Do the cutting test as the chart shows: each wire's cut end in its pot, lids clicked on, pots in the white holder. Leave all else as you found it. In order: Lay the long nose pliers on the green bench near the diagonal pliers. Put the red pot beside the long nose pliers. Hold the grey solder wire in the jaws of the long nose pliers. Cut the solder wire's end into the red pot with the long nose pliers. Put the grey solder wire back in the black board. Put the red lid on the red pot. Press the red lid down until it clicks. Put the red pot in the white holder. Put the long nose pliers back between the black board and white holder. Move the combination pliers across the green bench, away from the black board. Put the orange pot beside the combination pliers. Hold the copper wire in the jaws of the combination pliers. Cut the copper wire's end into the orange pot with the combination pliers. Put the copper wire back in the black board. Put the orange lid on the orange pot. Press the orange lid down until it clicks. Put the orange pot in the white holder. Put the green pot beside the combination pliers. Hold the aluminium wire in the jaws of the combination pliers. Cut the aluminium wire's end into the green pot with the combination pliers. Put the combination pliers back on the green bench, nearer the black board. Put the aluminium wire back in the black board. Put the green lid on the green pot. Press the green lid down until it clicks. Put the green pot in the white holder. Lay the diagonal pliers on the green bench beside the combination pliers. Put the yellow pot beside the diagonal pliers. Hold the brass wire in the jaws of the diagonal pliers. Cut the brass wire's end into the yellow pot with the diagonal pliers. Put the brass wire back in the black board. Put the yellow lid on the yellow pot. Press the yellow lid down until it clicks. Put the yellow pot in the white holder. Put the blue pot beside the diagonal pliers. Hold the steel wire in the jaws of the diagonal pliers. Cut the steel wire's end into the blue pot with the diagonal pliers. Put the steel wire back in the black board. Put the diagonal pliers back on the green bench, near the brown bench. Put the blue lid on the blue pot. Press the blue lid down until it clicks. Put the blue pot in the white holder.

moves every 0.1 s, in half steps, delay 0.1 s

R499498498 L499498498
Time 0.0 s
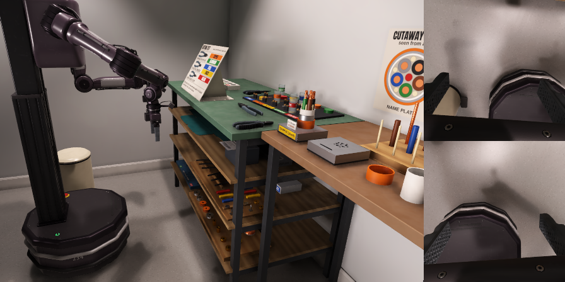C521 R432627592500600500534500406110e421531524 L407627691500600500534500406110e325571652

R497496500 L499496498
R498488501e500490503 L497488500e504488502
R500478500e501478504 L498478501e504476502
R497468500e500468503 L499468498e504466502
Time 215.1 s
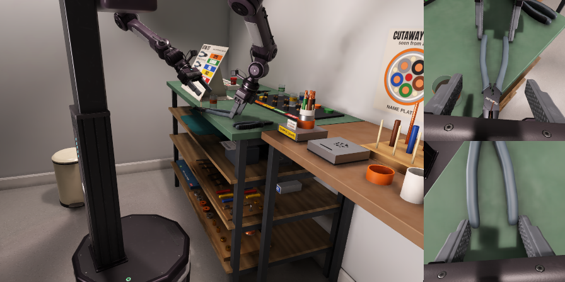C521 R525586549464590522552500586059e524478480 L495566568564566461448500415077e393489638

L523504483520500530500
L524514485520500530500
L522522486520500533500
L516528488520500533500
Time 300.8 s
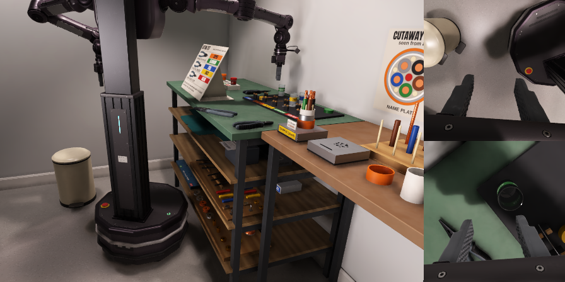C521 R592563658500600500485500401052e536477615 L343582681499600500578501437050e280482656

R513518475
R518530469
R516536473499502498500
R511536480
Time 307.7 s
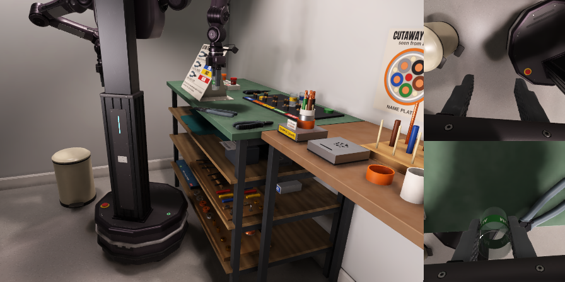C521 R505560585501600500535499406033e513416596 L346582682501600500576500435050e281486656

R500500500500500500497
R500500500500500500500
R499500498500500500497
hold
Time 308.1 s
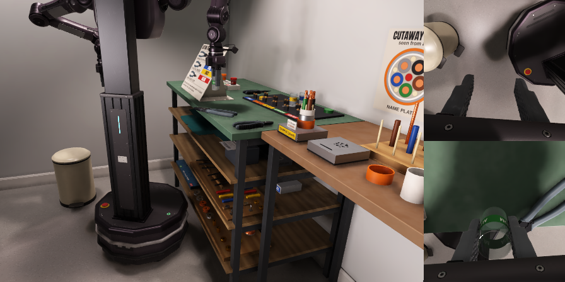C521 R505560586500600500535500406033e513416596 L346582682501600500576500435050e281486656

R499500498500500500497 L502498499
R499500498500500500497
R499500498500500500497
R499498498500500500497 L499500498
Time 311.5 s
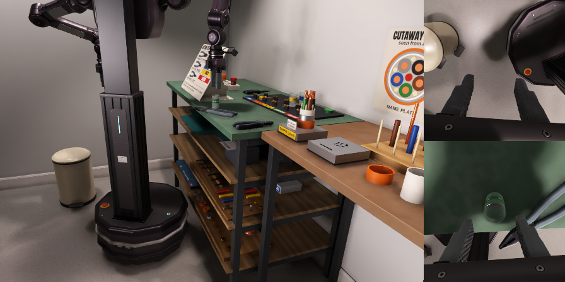C521 R505563586500600500536500407052e517420598 L346582682501600500576499435050e281487656

hold
hold
R502500499
R503500497
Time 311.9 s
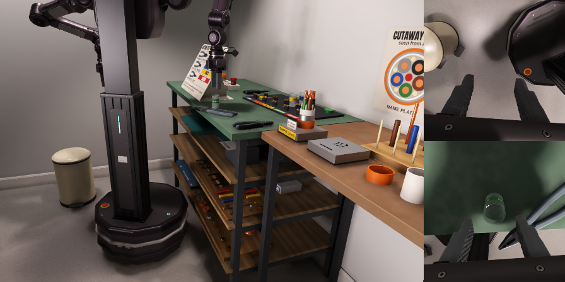C521 R505563586500600500536500407052e517420598 L346582682501600500576500435050e281487656

hold
hold
L499478498500502500486
R499500498 L499456498
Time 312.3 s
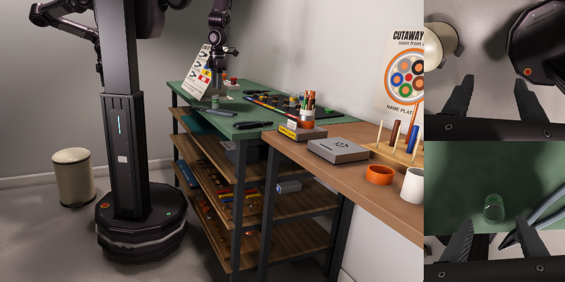C521 R506563585500600500536500407052e517420598 L346582682501600500576500435050e281487656

L499440498500500503500
L499434498
L499442498
L499454498
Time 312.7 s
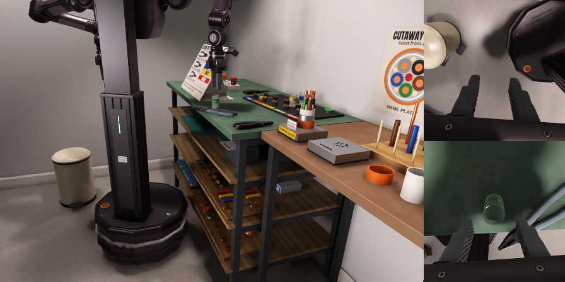C521 R506564585500600500536500407052e517420598 L346570682500600500575500434036e280481658

L499474498
hold
hold
B500500499
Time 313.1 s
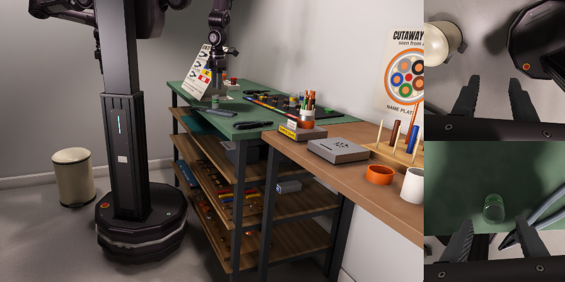C521 R506564585500600500536500407052e517420598 L346564682499600500575500434036e279478659

B496497491
B489491476
B481485459
B475480446
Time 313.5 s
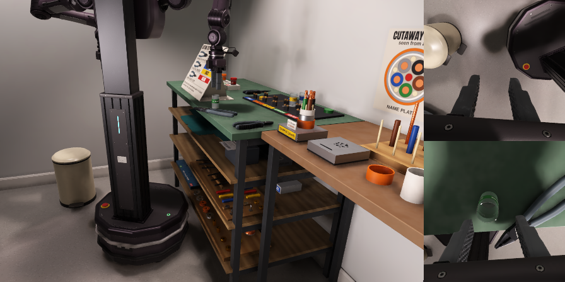C521 R505563581500600499533499406052e518420592 L349564682500600499573500432036e282477660

B470477438
B469476435
B471478437
B475481445
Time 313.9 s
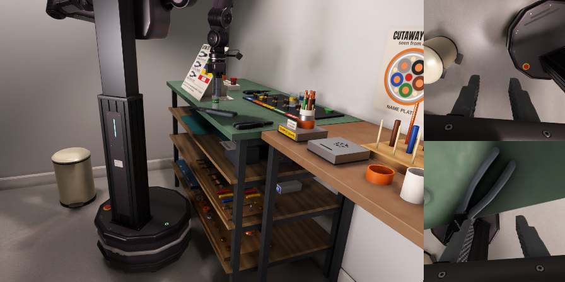C521 R505564547499600500515500401052e519421557 L370564675499600500559501420036e300477667

B480485457
B487491472
B495496487
B497495489
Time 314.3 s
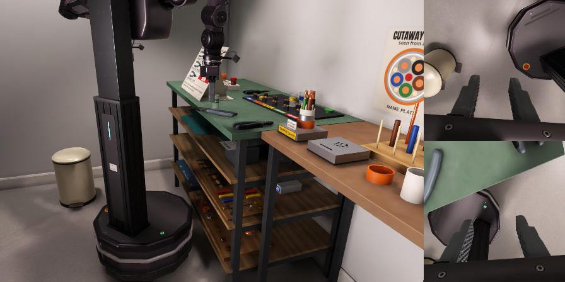C521 R500564523500600500502500400052e515420532 L384564669499600500548501412036e313477671

B494488477
B488479459
B483472446
B480468437
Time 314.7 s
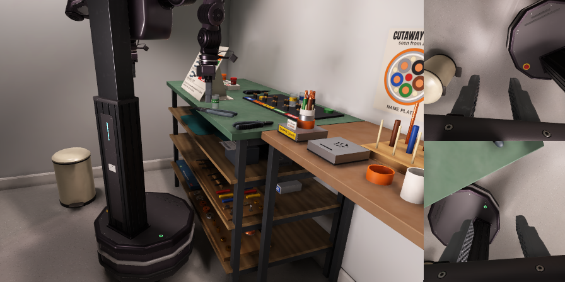C521 R497563515500600499494499400052e514420519 L392565668500600499541499409036e322478673

B479467435
B480468437
B483473445
B487480458
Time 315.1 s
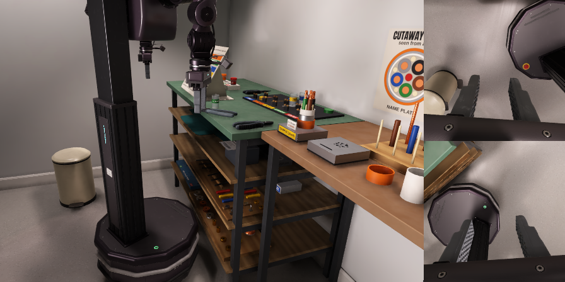C521 R490564481499600500475500403052e506420485 L416563652499600501523501403036e348477673

B492487474
B497494488
B499494489
B498486476
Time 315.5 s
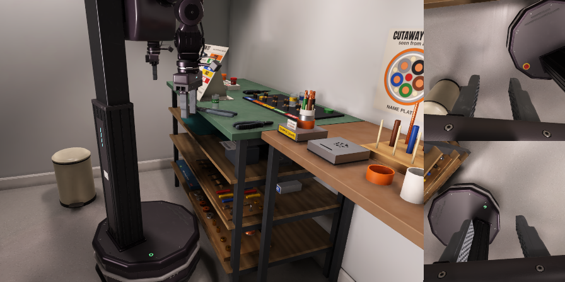C521 R483564468500600500466500406052e500420471 L425564645499600501514501401036e360477672

B496476458
B494468444
B493463437
R499504490502500499500 B492461435
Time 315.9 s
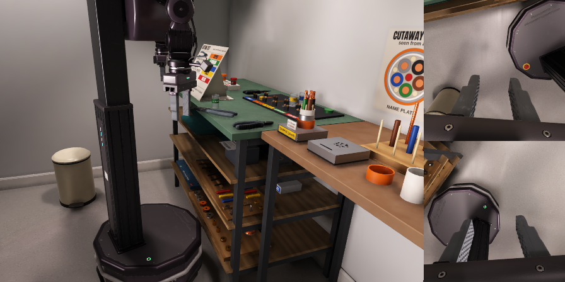C521 R477563455500600500456500410052e494421454 L440564638500600500502500400036e378478670

B492463439
R495496507 B493469446
B495477458
B497486474
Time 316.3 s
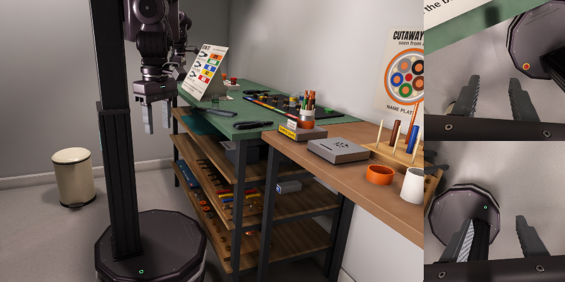C521 R464564430500600501440501420052e480421427 L462564616499600501484501401036e407478662

B500494489
B502494489
B503486475
B504476458
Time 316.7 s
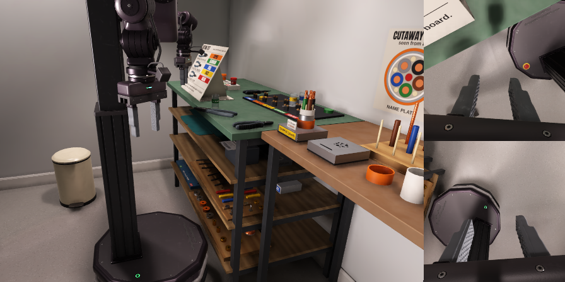C521 R459563425500600500435500424052e475420420 L468564611500600500478500402036e416477659

B505468445
B506462437
B506461435
B505463437
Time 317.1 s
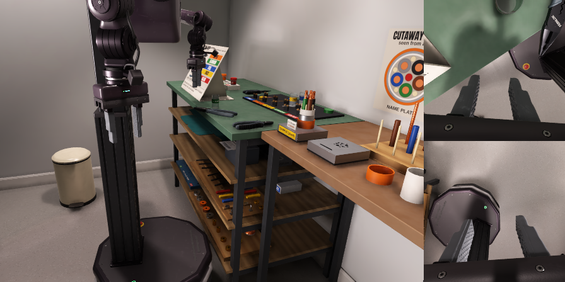C521 R448564410500600500424500435052e464421403 L486564593500600500463500407036e442479648

B504468444
B504475456
B503484471
B501493487
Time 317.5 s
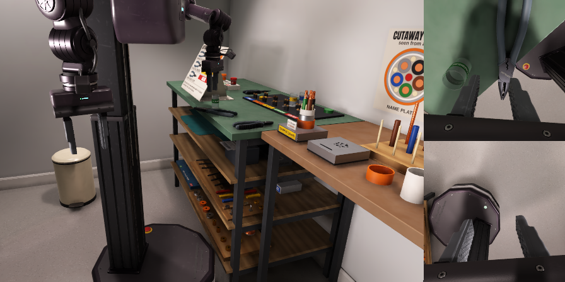C521 R433564395500600500414501449052e448420386 L502564568500600501447501415036e469477631

hold
hold
hold
hold
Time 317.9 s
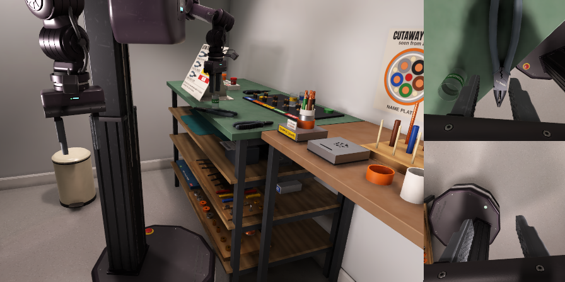C521 R431563395500600500413500451052e445420385 L504564566500600501445500416036e472477629

hold
hold
hold
hold
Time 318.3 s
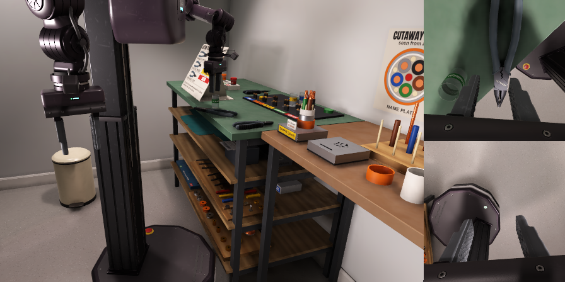C521 R431564394500600500413500451052e445420385 L504564566500600501445500416036e472478629

hold
R519500497500488500500 L524500503500488500500
R542500493500474500500 L549498505500476500500e520530493
R549498492500472500500 L561498506500476500500e533514493
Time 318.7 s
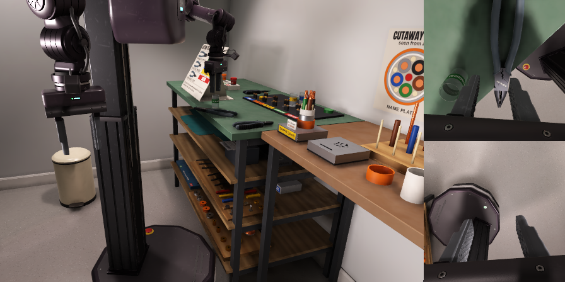C521 R433564394500600500415500448052e446420385 L506564566500600501449500414036e472480628

R549498492500476500500 L562500507500480500500e537498494
R547500491500480500500 L558500506500482500500e539498493
R549500492500480500500 L559496507502480499500e539498493
R560500490500474500500 L570496508500476500500e545500488
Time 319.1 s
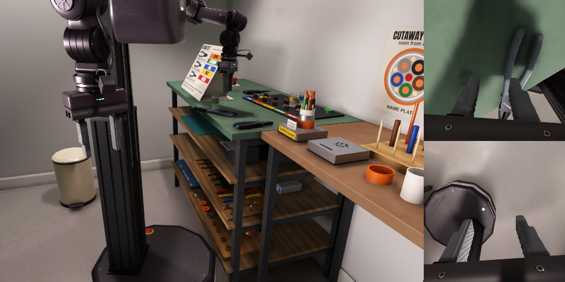C521 R444564392500600500426500433052e448419385 L520564568499600500464500407036e480482626

R575500489500468500500 L590498510499472498500e554498483
R585500488500466500500 L600498509499470498500e560498478
R587498488500464500500 L604498511502468499500e563496475
R587498499499464498500 L601498510502468499500e562498471
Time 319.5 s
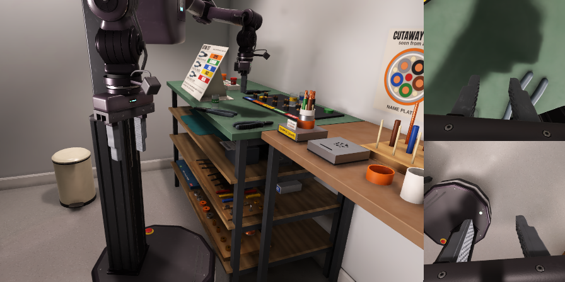C521 R460564390500600500443500418052e450419385 L539564570499600500484500401036e492481623

R583500513499464498500 L600496509499468498500e561496466
R577500528500464500500 L599498510499468498500e565484462
R573500542500466500500 L600498512502468499500e568474457
R571498552500466500500 L603496512502468499500e568474450
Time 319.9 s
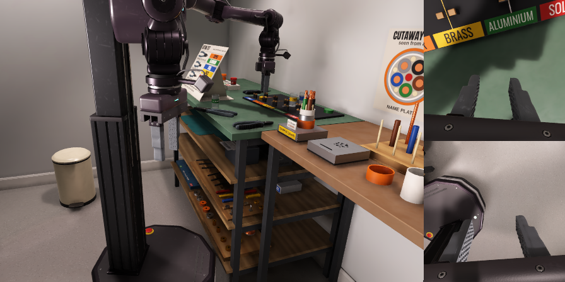C521 R479564392500600500469500405052e453424381 L562564572499600500509500400036e506479616

R568498555500464500500 L599496510500468497500e564474445
R567500556502464499500 L584498509500468497500e556472446
R565500557502464499500 L565498508502468499500e548474448
R553500549499470498500 L536496506502480499500
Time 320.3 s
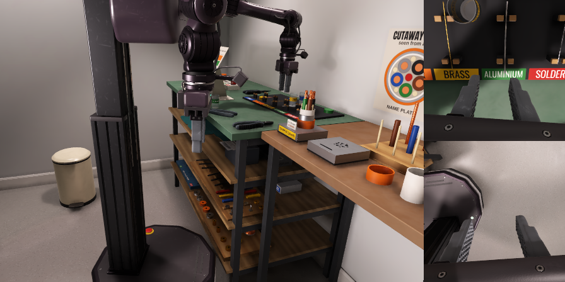C521 R495564404500600500495500400052e458436374 L583564574500600500533500406036e520473604

R541498536499478498500
R535498531500480500500 L497498503499498498500
R532498528500482500500
R527498522499486498500e487646500
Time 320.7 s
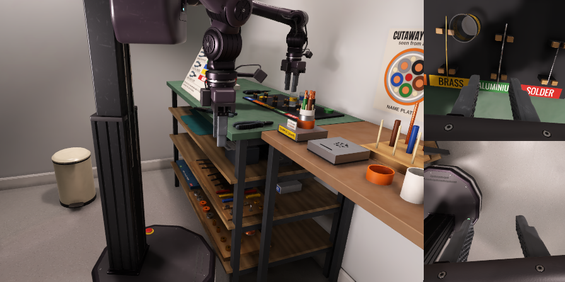C521 R506564413500600500515500401052e460458368 L588563575500600500542500409036e523472601

R521500519500486500500e505606509
R523500520500486500500e526562509
R522498523500486500500e538532507
R521498521499486498500e542514506
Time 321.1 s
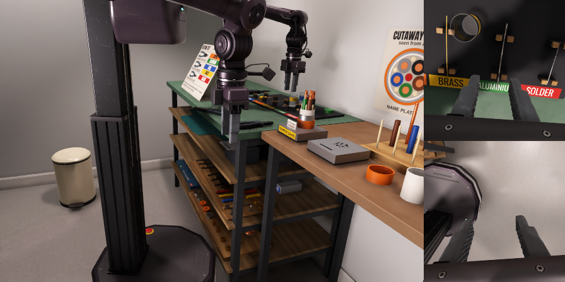C521 R512564418500600501526501403052e461480368 L588563575500600500542500409036e523472601

R524498522499482498500e548506506
R529498525500476500500e555504508
R527498522500476500500e550500509 L497498500
R513498512
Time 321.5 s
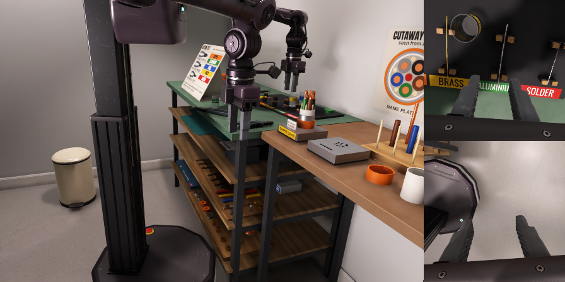C521 R518564423500600500540500408052e470481370 L588563575500600500542500409036e523472601

hold
R497498500500500500500
hold
hold
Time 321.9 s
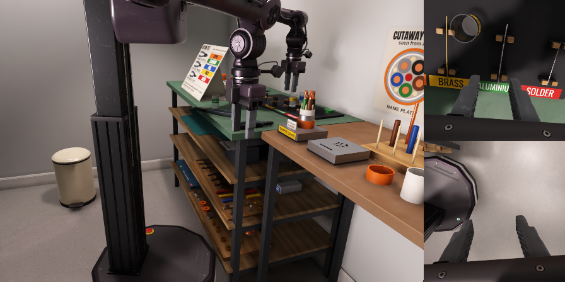C521 R520564425500600500545500411052e474481370 L588563575500600500542500409036e523472601

hold
hold
B499500498
B498501494
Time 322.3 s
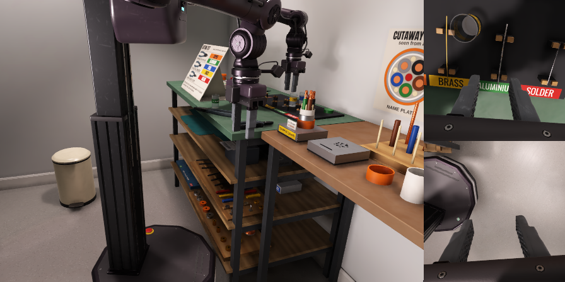C521 R520564425500600500545500411052e474481370 L588563575500600500542500409036e523472601

B498501493
hold
hold
hold
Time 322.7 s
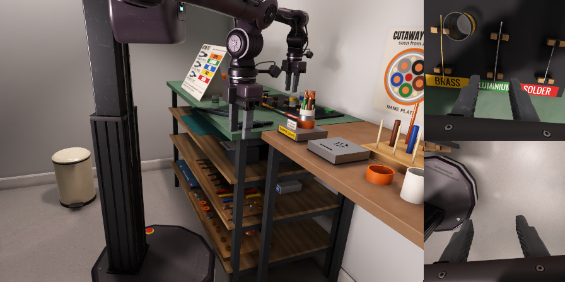C521 R518563424500600500544500410052e471481370 L589563573500600500540500409036e524472600

R473522502
R440544504
R422558504
R416562506
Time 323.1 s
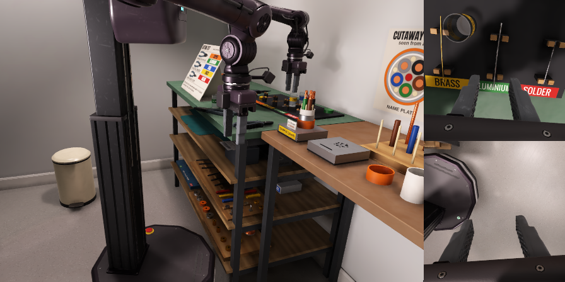C521 R513569424500600500544500410052e468481369 L589563573500600500540500409036e524472600

R425556504
R442544503
R467526502
hold
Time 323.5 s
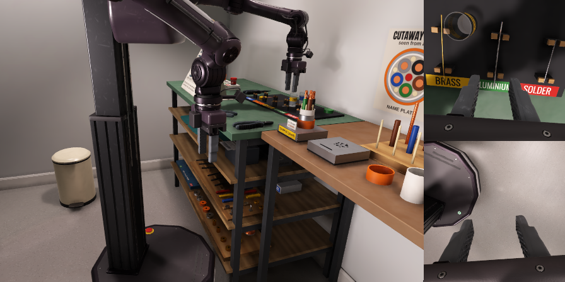C521 R497581425500600500544500410052e461479368 L589563573500600500540500409036e524472600

hold
R498498501
hold
hold
L512524505500502500476
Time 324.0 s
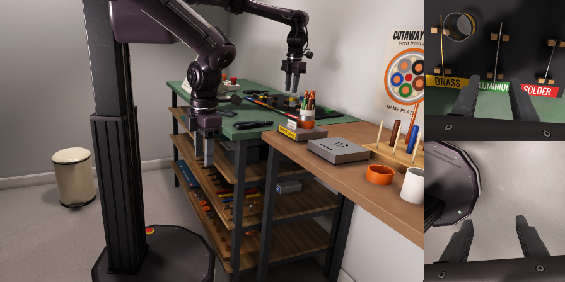C521 R496582425500600500544500410052e460478368 L589563573500600500540500409036e524472600

L529552509
L528560508500502500500
L518554506
L507548505502502499500
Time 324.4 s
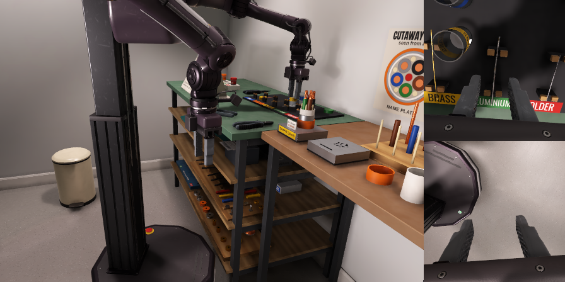C521 R496582425500600500544500410052e460478368 L594572574500600500539500408026e527476594

L500538503
L498520501
L497506500
hold
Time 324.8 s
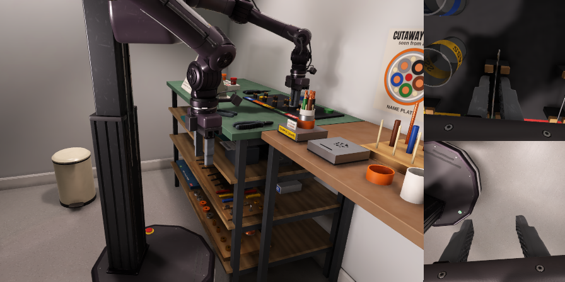C521 R496582425500600500544500410052e460478368 L595581575500600500538500408012e529481590

hold
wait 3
L496496501
hold
hold
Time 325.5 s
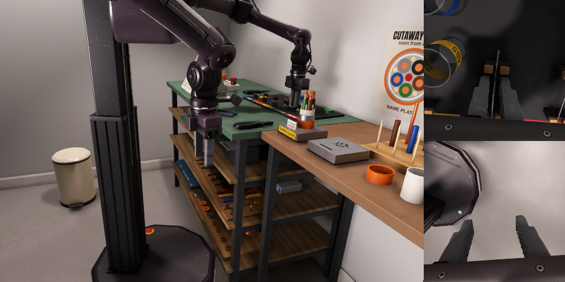C521 R496582425500600500544500410052e460478368 L595581575500600500538500408012e529481590

hold
L497498500500500500497
hold
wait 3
L497500500500500500497
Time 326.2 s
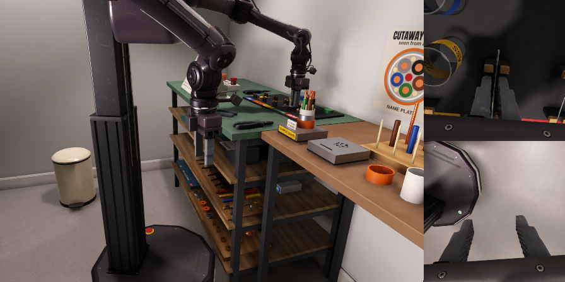C521 R496582425500600500544500410052e460478368 L595581575500600500539500408008e529481590

hold
hold
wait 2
R489488478500500500460 L497468503
R481476453500500500460 L493438501
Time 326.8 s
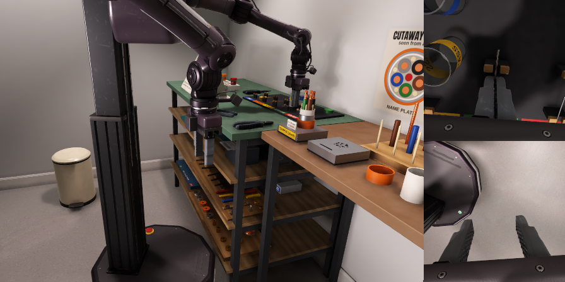C521 R496582425500600500544500410052e460478368 L595581575500600501539501408001e529481590

R472466437500498500460 L470430496499506498500
R466462427 L444442493500514500500e469466553
R466460424 L427464492500522500500e466472553
R468462422 L417484490498530501500
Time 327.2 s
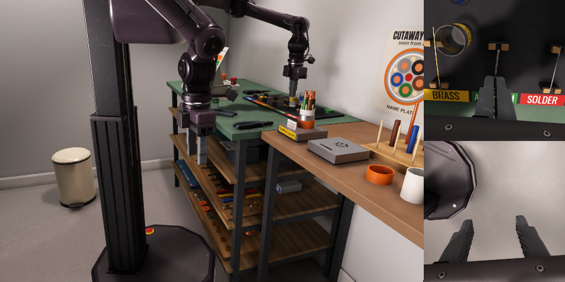C521 R491575412500600500545500411052e450461368 L589568574500600500534500406001e524474599

R469462424 L414494487498534501500
R471462427 L417496487500534500500
R475468437500500500460e460450527 L416496488500534500500
R479476452500500500471 L413496488498534501500
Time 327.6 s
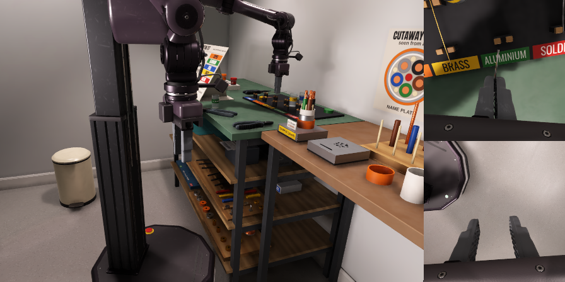C521 R484567395500600500545500411029e438442374 L571565571501600500510500400001e514471611

R488486474 L414496487498536501500
L416496488501536502500
L416496488501534502500
R498500501 L416496488498534501500
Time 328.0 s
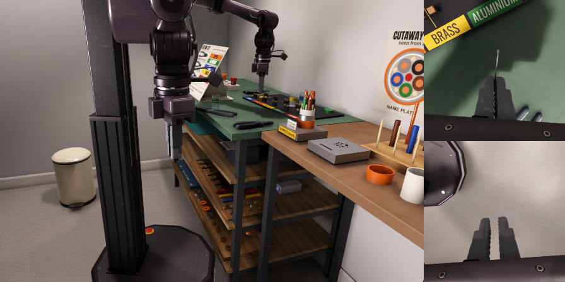C521 R481564389500600500545501411002e434437377 L552564568500600500483500402001e504471618

L417496490498534501500
L420496490500534500500e468494517
L431496491500534500500
L449496493500530500500
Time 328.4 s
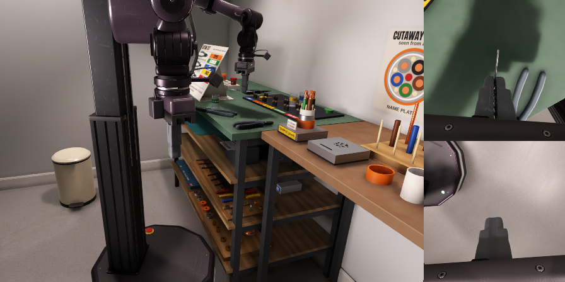C521 R481564389500600500545500411000e434437377 L534564565500600500457500410001e496470623

L473498497500518500500
L492500499
hold
L498500501500500503500
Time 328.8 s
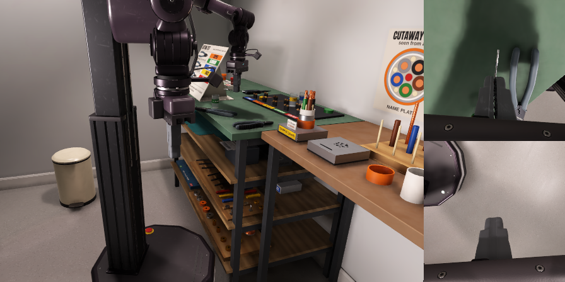C521 R481564389500600500545500411000e434437377 L528563564501600500444500417001e493470624

R497498500
hold
hold
hold
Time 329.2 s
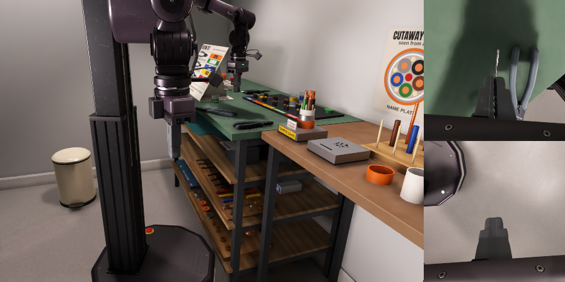C521 R481564389500600500545500411000e434437377 L528563564499600500444500417001e493470624

L498500501
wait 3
B500500504
B500500513
B500500523
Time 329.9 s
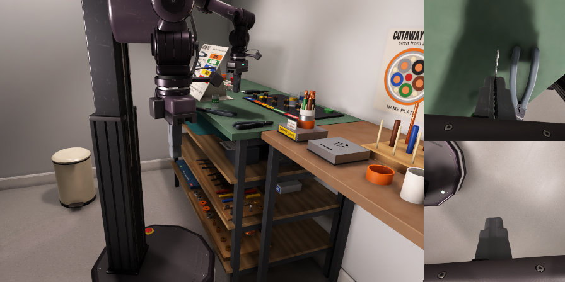C521 R482564389500600500545500411000e434437377 L527563565499600500445500416001e493470624

B500501533
B500501541
B499501549
B499500556
